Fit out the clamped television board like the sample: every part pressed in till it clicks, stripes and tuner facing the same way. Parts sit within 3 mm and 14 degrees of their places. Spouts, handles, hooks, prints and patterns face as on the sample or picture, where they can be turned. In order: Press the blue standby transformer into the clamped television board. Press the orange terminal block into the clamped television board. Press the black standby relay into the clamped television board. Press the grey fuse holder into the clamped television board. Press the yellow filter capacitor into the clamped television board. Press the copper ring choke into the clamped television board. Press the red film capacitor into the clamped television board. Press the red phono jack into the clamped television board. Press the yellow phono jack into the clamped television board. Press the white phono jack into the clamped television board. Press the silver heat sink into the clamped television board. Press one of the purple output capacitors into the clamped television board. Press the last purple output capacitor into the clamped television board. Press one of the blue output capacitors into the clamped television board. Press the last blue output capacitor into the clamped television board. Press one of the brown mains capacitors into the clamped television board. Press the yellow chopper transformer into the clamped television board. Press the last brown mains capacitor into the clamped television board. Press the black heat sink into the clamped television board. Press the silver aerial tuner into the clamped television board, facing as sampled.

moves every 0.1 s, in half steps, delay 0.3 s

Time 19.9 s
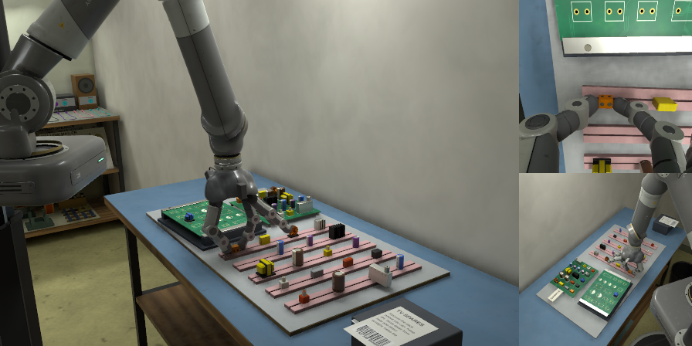C516 R482616522502600501586497551016t500480677i530624657m500519679r470624657e443455522

Rt500523489i500493506m500464481r500492506
R500496500t500523489i500492506m500464481r500492506
R500488500i500492506r500492506
R500476500i500492506r500492505
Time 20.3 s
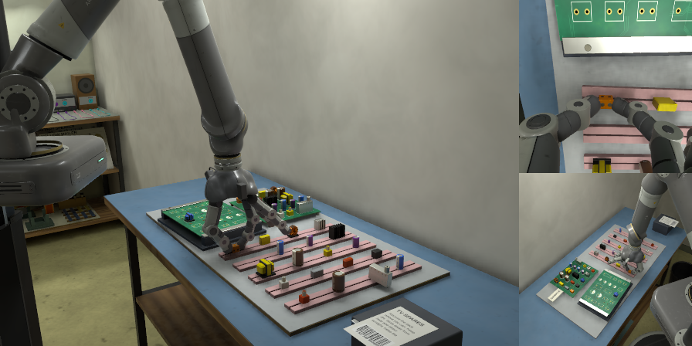C516 R482616522502600501586497551012t500482675i530619662m500518678r470618663e443455522

R493460506i500492505r500492505
R484440517500498500500i500492505r500492505
R470438538i500493504r500492505e427460522
R453456560499498498500i500493504r500492505
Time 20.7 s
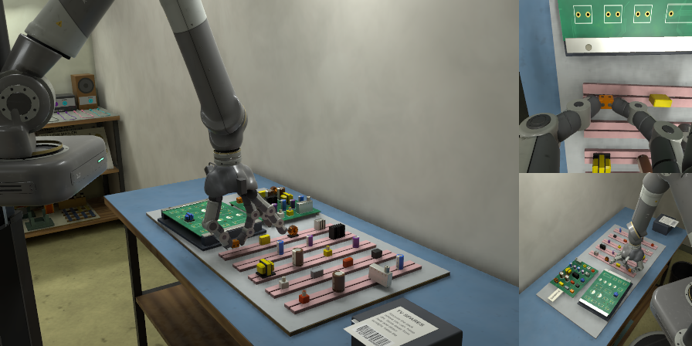C516 R482611523502600502586497551012t500482675i530609669m500518678r470608669e439452522

R443476575499496498500
R438492579i500495502r500497501
R438500579502498499500
R436502579502496499500i500497501r500499500
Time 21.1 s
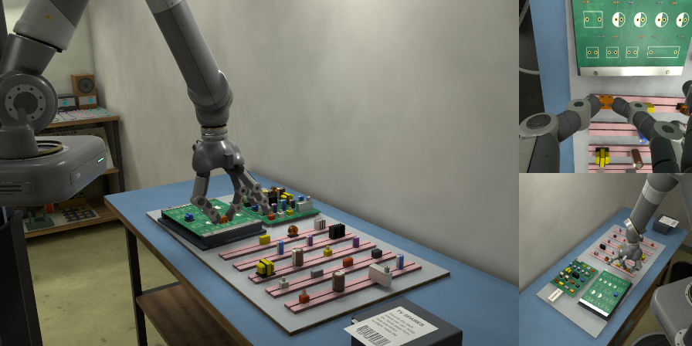C516 R472601535504600502585496552012t500482675i530601674m500518678r470599675e423445527

R438500579i500497501r500497501
R435500578
R438500579502498499500
R438500579502496499500
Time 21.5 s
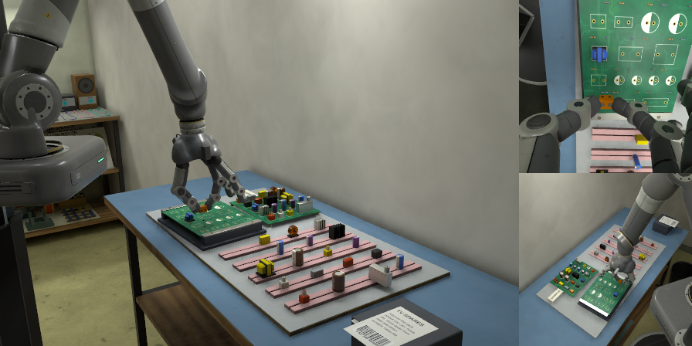C516 R459601552505600502584495554012t500482675i530597675m500518678r470597676e415443534

R442504571502496499500
R450510563
R464516546
R480520525
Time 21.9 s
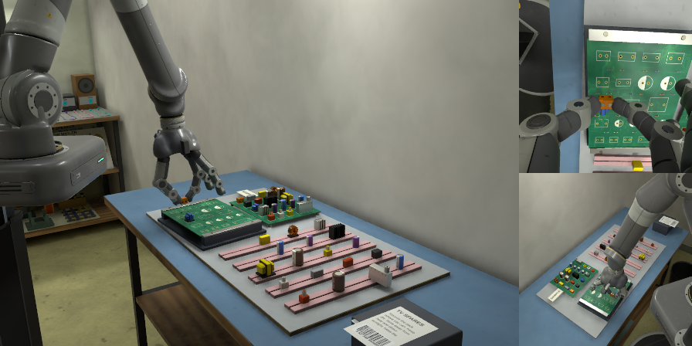C516 R445601569505600503583494556012t500482675i530595676m500518678r470595676e406444542

R492518509
R499512502
R500508500
hold
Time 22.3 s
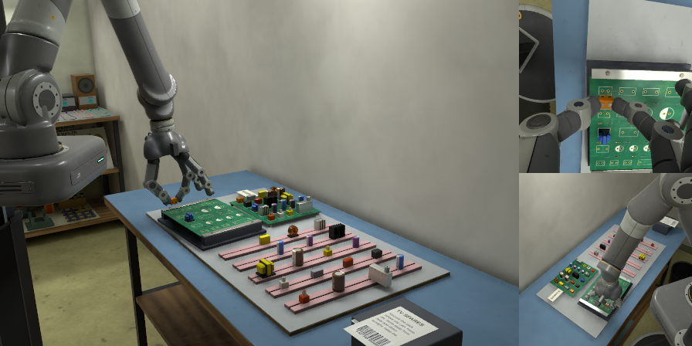C516 R440605576505600503583494556012t500482675i530595676m500518678r470595676e405446547

hold
hold
R502508499501500502500
R502516501499502502500
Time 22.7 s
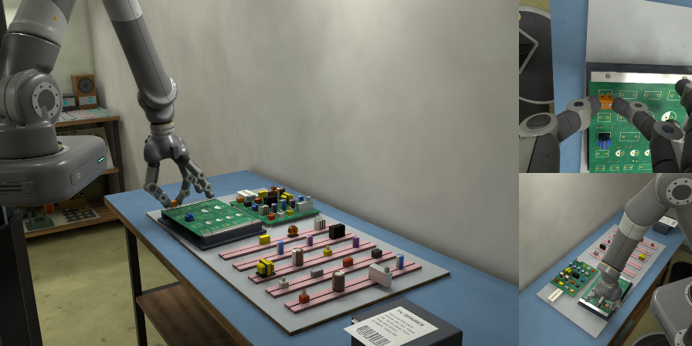C516 R440606576505600503583494556012t500482675i530595676m500518678r470595676e406447548

R502516501499502502500
R500510500
R501506498
R499506498
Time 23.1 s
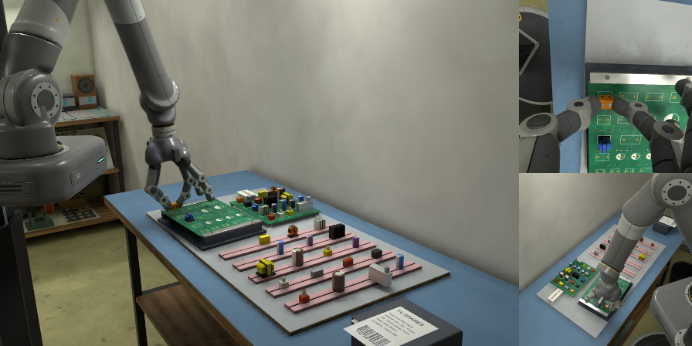C516 R440609576504600503583496555012t500482675i530595676m500518678r470595676e408448550

R500504500
hold
hold
R499510498
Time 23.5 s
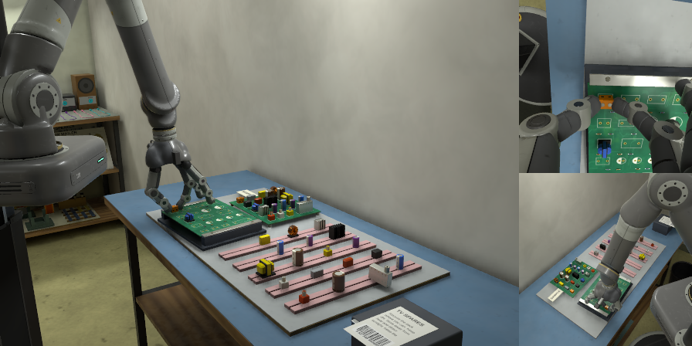C516 R440610576504600503583496555012t500482675i530595676m500517678r470595676e409449551

R499518498
R499524498
R499532498
R499534498
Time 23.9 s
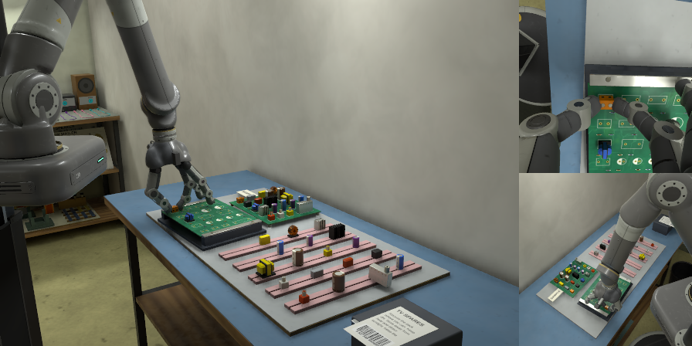C516 R440610576504600503583495555012t500483674i530595676m500518678r470595676e410449551

R499536498
hold
R500532500
R502518499
R502506501
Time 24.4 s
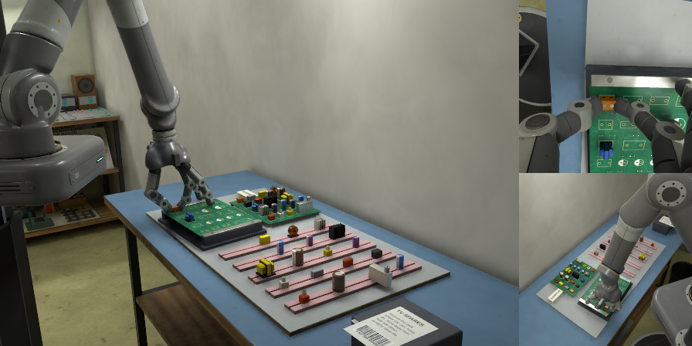C516 R440611576503600503583495555012t500484673i530595676m500520677r470595676e410450551

R502504499
R500504500
hold
hold
